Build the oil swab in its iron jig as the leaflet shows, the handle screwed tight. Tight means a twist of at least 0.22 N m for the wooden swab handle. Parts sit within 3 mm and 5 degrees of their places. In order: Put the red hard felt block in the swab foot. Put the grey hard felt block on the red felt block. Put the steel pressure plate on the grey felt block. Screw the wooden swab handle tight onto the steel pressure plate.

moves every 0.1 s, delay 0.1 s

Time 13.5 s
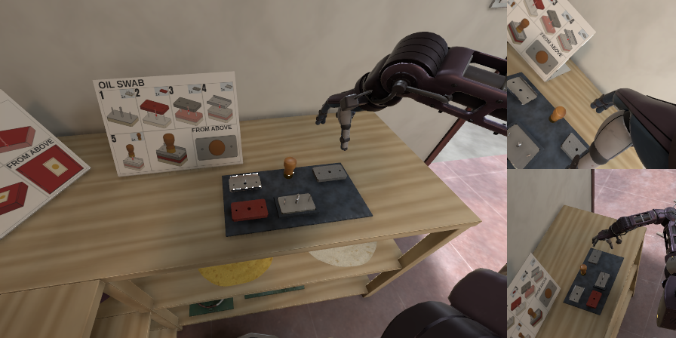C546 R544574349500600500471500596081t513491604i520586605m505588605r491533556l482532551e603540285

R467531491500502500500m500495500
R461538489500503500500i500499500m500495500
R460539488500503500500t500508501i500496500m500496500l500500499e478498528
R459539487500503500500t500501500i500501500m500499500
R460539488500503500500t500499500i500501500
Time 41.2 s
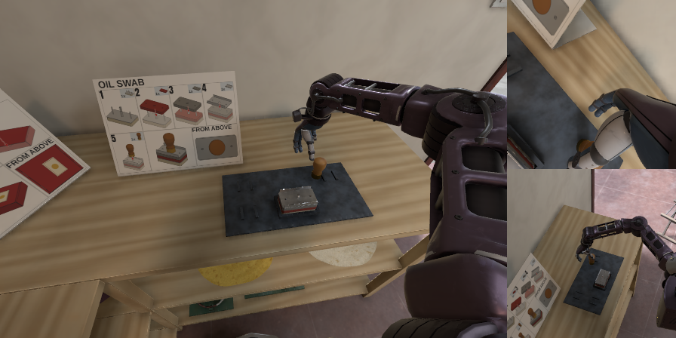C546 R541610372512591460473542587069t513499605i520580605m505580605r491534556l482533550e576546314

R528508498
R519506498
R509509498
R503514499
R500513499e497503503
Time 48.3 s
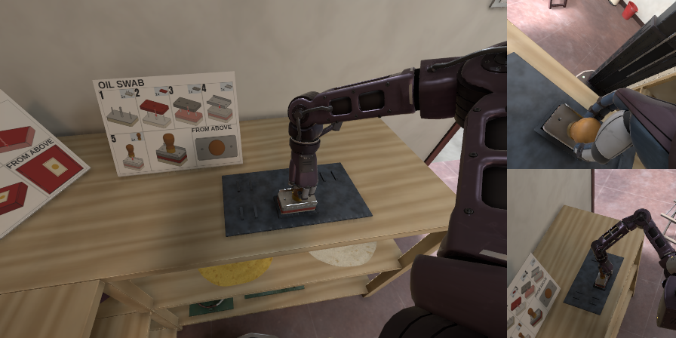C546 R532608341497593535509536407034t513515604i520560605m505562605r492536547l482535543e574530311

R495500501500562500500e521520493
R496500501500563500500e522521491
R496500502500563500500e521519490
R497500503501563500500e519514489
R498500503501560500500
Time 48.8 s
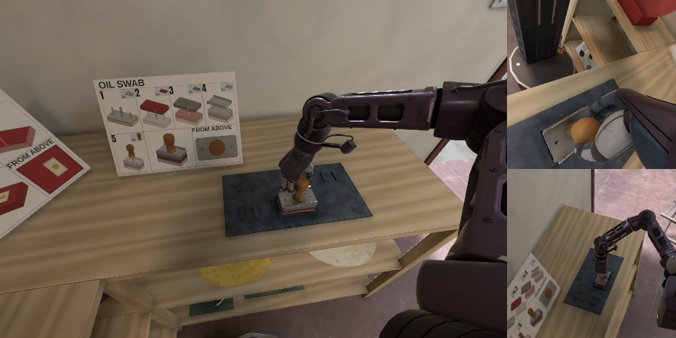C546 R531608341532593515416535459034t514515604i520560605m505562605r492536547l482535543e583539308

R498500503500550500500
R499500502500537500500
R499500500500520500500
hold
hold
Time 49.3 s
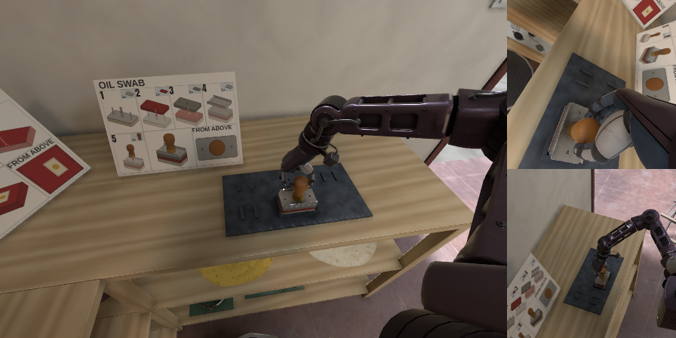C546 R531608341535594493408535519034t513515604i520560605m505562605r492536547l482535543e588540304

hold
Rt500510499i499496500m500495499
R500500499500499500500t499500500i500499500m500499500
R500500499500497500500t500498500i500502500m500502500
R500500499500492500500t500496500i500504500m500504500
R500500498500480499500t500495500i500507500m500506500r500500501l500500501
R499500497500467499500t500497500i500506500m500505500r500497503l501498502
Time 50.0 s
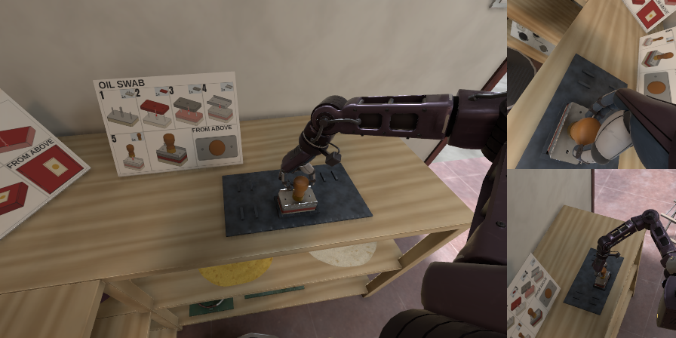C546 R531609341535594496407535511040t513511605i520564605m505565605r492536547l482535543e588540304

R499500497500454500500t500499500r500498505l500499504
R500499497499444500500t500501500r500499503l500499503
R502499497499440500500r500500502
R502499497499439500500r500500502l500500501e488500509
R502499497499438500500l500500501e484489509
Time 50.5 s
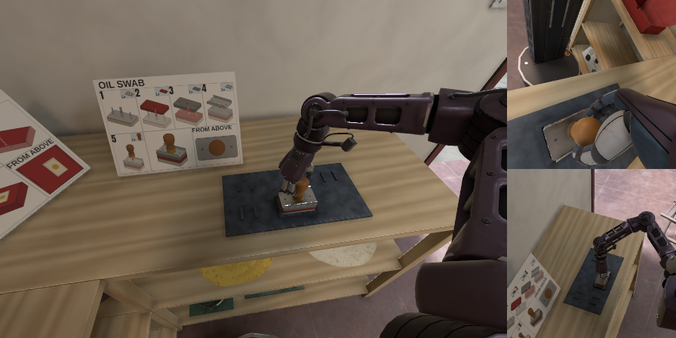C546 R531609341526594524433535435046t513510605i520569605m505569605r492534552l482533547e584542308

R502499498499438500500r500500502l500500501e482482508
R502499499499438500500r500500502l500500501e483480506
R503499500499438500500l500500501e484482505
R503499500499438500500r500500502l501500502e485481503
R503499501498439500500e489484501
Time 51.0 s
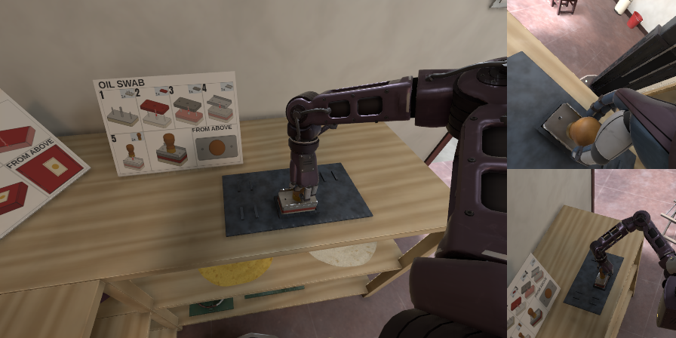C546 R532608341491594533527534410046t513510605i520569605m505569605r492534554l482533548e576535311

R502499502498439500500e491484499
R501499502498439501500e496488498
R500499502498438501500
R500499502498438501500
R499500503498439501500e511501494
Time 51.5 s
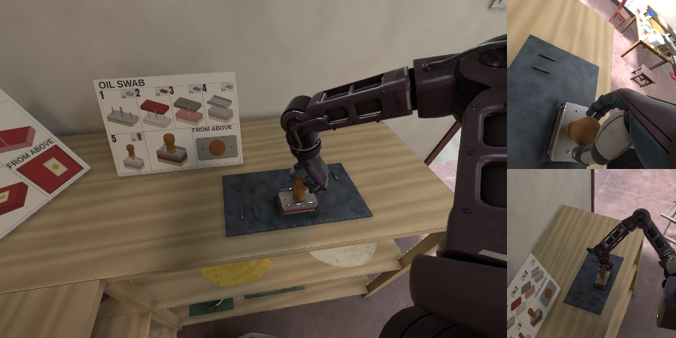C546 R532608341468595504593532481046t513510605i520569605m505569605r492534556l482533550e573528311

R498500503498440501500
R497499502498439501500
R497499501497439502500
R496499501497438502500
R496500501497439502500e518514492
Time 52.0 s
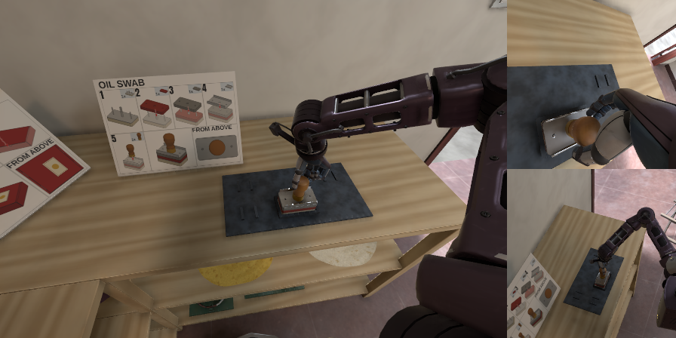C546 R532608342481593469561536571046t513510605i520569605m505569605r492534556l482533550e579530308

R496500500498438502500e517519493
R496499499497439502500e517520493
R496499498497439502500e514523495
R496499498497441502500e509517497
R498500498498451502500e505510498
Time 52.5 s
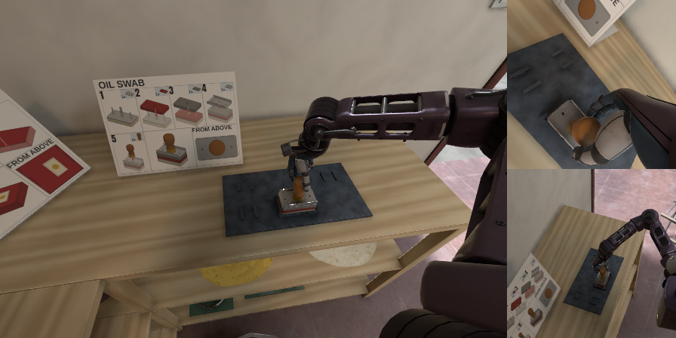C546 R531608342518591463466541585046t513510605i520569605m505569605r492534556l482533550e587539305

R498500498498464502500
R498500498499480501500
hold
R499499499
hold
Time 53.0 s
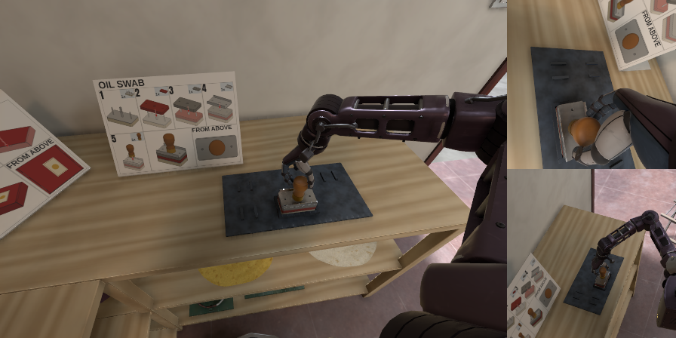C546 R531608342531591472433542562046t513510605i520569605m505569605r492534556l482533550e588542305

hold
Rt500505500i500495500m500495500
hold
R500500499500501500500t500505500i500495500m500495500
R500500499500502500500t500500499i500498500
R500500499500505500500t500507499i499497500m500497499r500500499
R500500499500510500500t501516497i499493499m500493498r500500497l500500498
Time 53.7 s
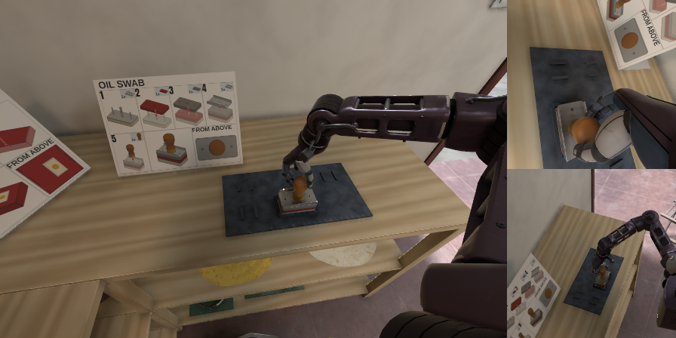C546 R531608342530591471434542563038t513513605i520564605m505565605r492534556l482533550e588542305

R500500500500523499500t502521496i499490498m500490497
R501500501500537499500e500495499
R502500501500549500500t502521495i499489498m500489497r500500498l500500498
R503499500500556500500r500500498
R503500499500560500500r500500498l500500498
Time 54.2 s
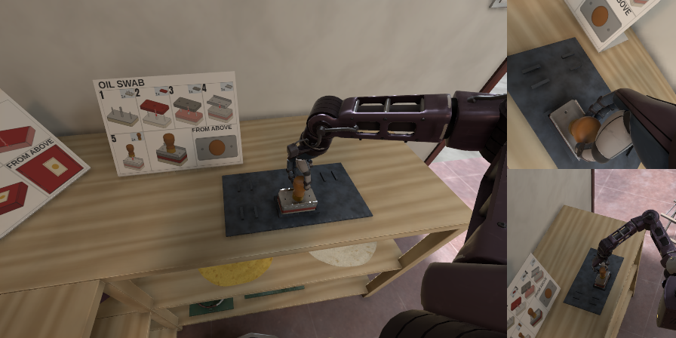C546 R531608342514591460471542586035t512516604i520563605m505564605r492534553l482533547e588541304

R503500499500561500500t503521495r500500498l500501498e495495503
R503500498500561500500
R503499497499561500500r500500498l500501498e491491505
R502499496499562500500e490489505
R501500495499561499500e487484506
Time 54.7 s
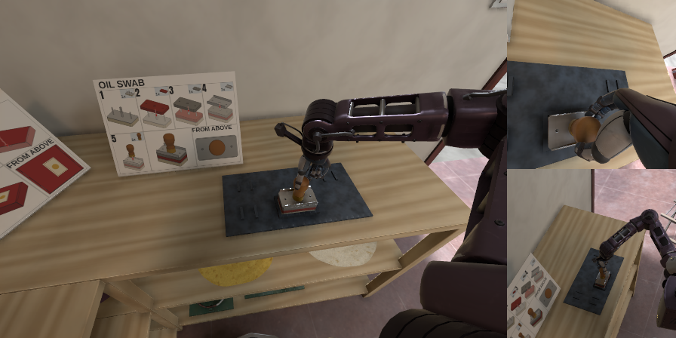C546 R532608342471591469561542567035t513516604i521563605m505563605r492534550l482534545e586538305

R501500495500561499500r499501499l500501499e487486506
R500499495500561500500e490491505
R499499495500561500500e493497504
R499500495500561500500e494500504
R498500495500561500500r500501499e495500503
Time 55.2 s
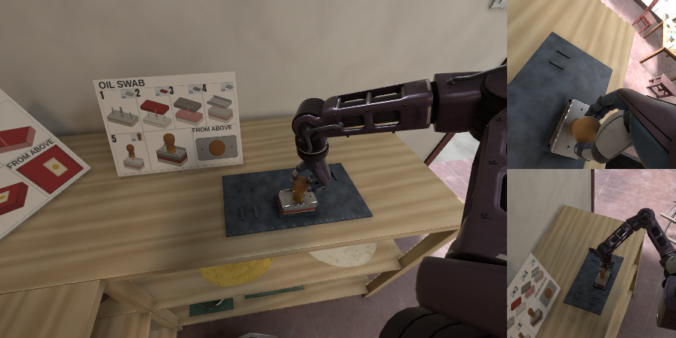C546 R532608341459591510588542479035t513516604i521562605m505563605r491534548l482535543e580533308

R497499496500560500500e497500502
R496499497500560501500e498499501
R495500498500561501500e500502501
R495500498500561500500e502504500
R495500499500561500500e504502498
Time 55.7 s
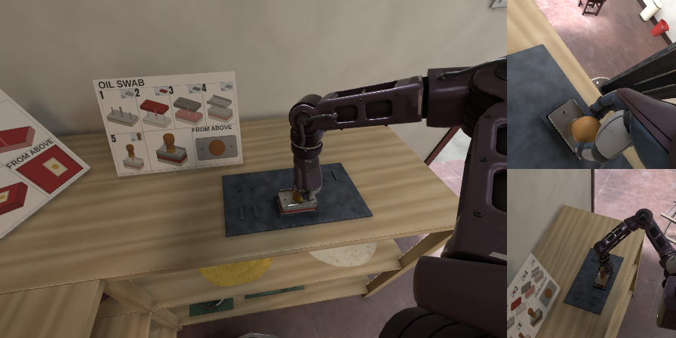C546 R532608341489591540524542412035t513516604i521562605m505563605r491535547l482535543e578533310

R495499500500561500500e506504497
R496499501500560500500e510509496
R496500501501560500500e513513495
R497500502501561500500e514514494
R497499502501561500500e514512493
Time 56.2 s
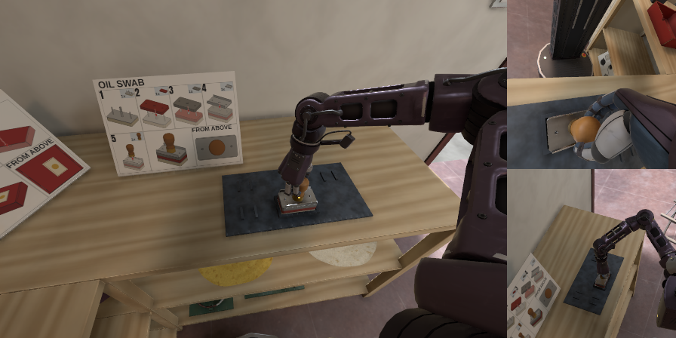C546 R531608341530591529435542437035t513515604i521562605m505563605r491535547l482535543e581536308

R498499503500559500500
R499500502500549500500
R499499501500536500500
R499499500500520500500
hold
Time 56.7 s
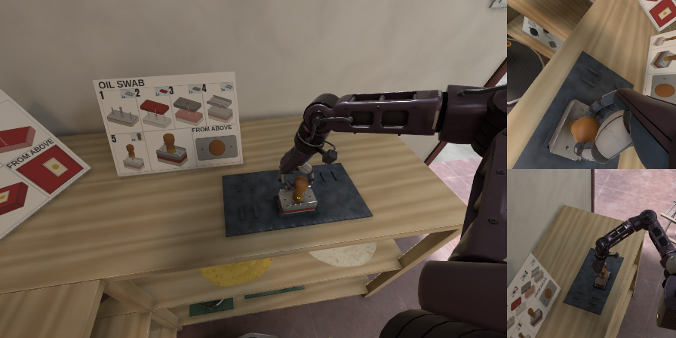C546 R531608341541591494410542513035t513516604i521562605m505563605r491535547l482535543e585539306

hold
hold
Rt502511498i499495499m500495499
R499499499501499499500t499500500i500499500m500499500
R499499499501497499500t500498500i500502500m500502500
R499500499500492499500t500496500i500504500m500504500
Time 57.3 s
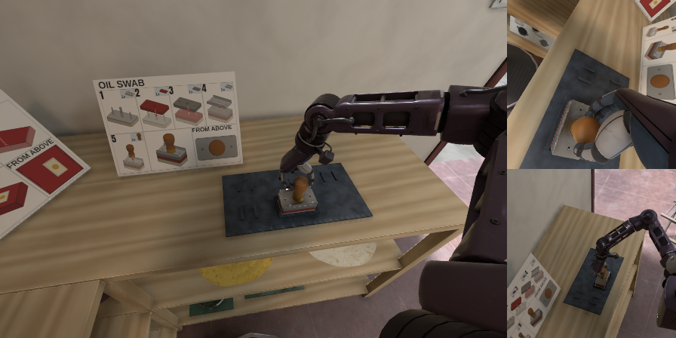C546 R531608341541591492411542518037t513514604i521563605m505564605r491535547l482535543e585539306

R499500498500480500500t500495500i500506500m500506500r500500501l500500501
R499500497500467500500t500496500m500504500l500498504
R500499496500453500500t500498500i499502500m500501500r500499505l500499503
R501499495500444500500r500499504l501498504e494502505
R501499496500440500500t500501500l501499503e493499505
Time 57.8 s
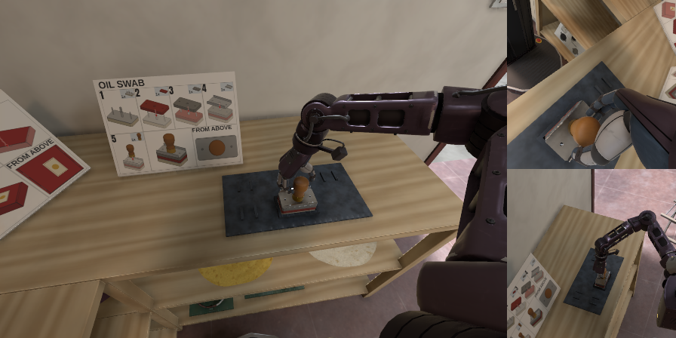C546 R531608341539591514414542469047t513509604i520569605m505569605r492534550l481534546e584540307

R502500496500439500500r500500502
R503500497500439499500
R503499498500439500500r500500502l500500502e494494503
R503499499500439500500e492485502
R503499499500439500500r500500502e493485501
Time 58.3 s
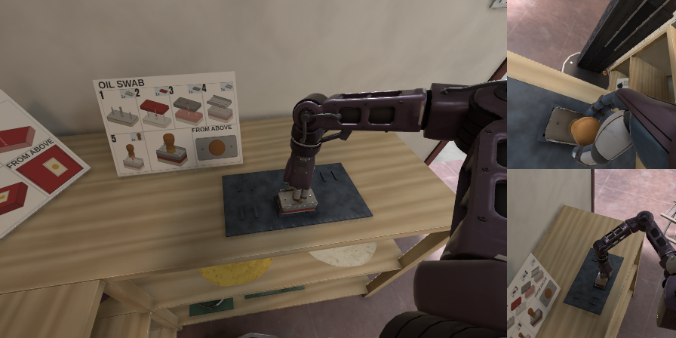C546 R532608341506591541486542410046t513510604i520569605m505568605r492534554l482533550e581540309

R503500500500438500500e494486500
R502499501500438500500
R502499502501438500500e498490498
R502500502500439500500
R501499503500438500500e503494496
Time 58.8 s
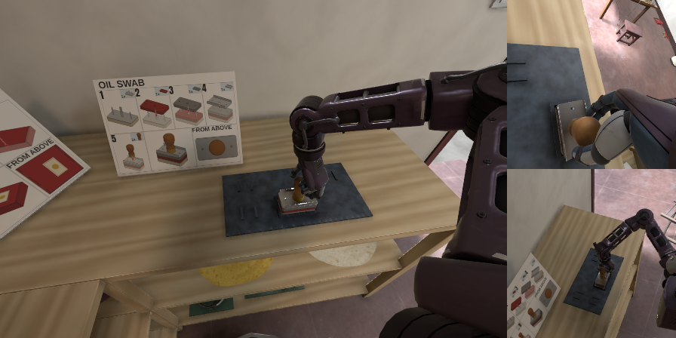C546 R532608341466591525573542446046t513510604i520569605m505568605r492534555l482533550e579534309

R500499503500438500500
R499499503501439500500
R498500503500439500500e508503495
R497499503500439500500
R497499502500439500500
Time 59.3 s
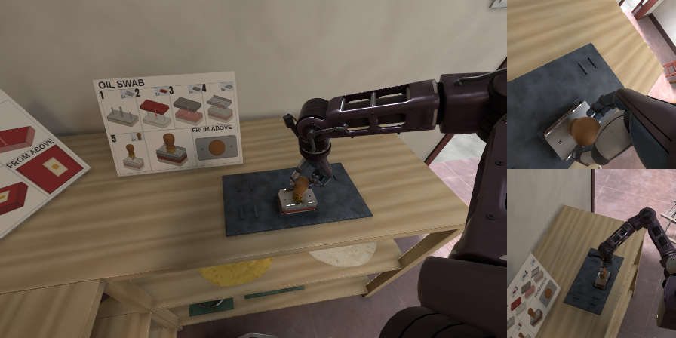C546 R532608342462591481582542539046t513510604i520569605m505568605r492534555l482533550e582533307

R497499501501439500500
R496500500500439500500
R495500500500439500500e510513496
R495499500500439501500
R496499499500438501500
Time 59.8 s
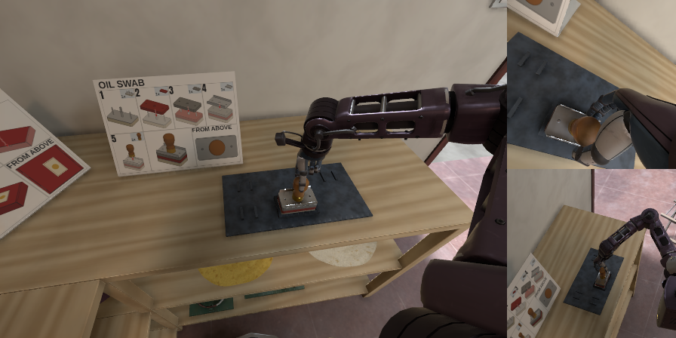C546 R531608342499591458504542590046t513510604i520569605m505568605r492534555l482533550e586537305

R496499498500441500500
R497500497500451500500e503511500
R498500498500464500500
R499500498500480500500
hold
